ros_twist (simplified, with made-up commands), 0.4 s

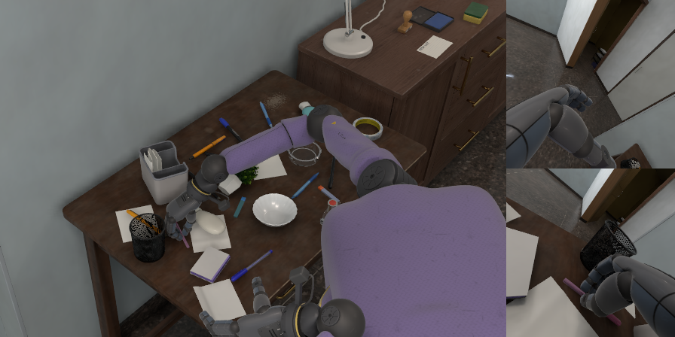R 526 -457 16, 1 -1 -100, 95 33 1, 2, tips 17 31 105, 26 48 107, 7 48 107. L 431 76 427, 36 -85 -37, -82 -49 31, 83, tips 17 11 104, 26 -92 107, 7 -92 107. Camera 490 795 1391, -8 -73 -68, -100 8 4

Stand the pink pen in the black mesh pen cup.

right_twist: {linear: {x: -0.022, y: 0.103, z: 0.000}, angular: {x: 0.01, y: 0.00, z: -0.46}}
right_gripper: {position: 0.001}
right_thumb: {thumb_x: 0.000, thumb_y: 0.000, thumb_z: 0.000}
right_index: {index_x: 0.000, index_y: 0.000, index_z: 0.000}
right_middle: {middle_x: 0.000, middle_y: 0.000, middle_z: 0.000}
left_twist: {linear: {x: 0.000, y: 0.000, z: 0.000}, angular: {x: 0.00, y: 0.00, z: 0.00}}
left_gripper: {position: 0.083}
left_thumb: {thumb_x: 0.000, thumb_y: 0.000, thumb_z: 0.000}
left_index: {index_x: 0.000, index_y: 0.000, index_z: 0.000}
left_middle: {middle_x: 0.000, middle_y: 0.000, middle_z: 0.000}
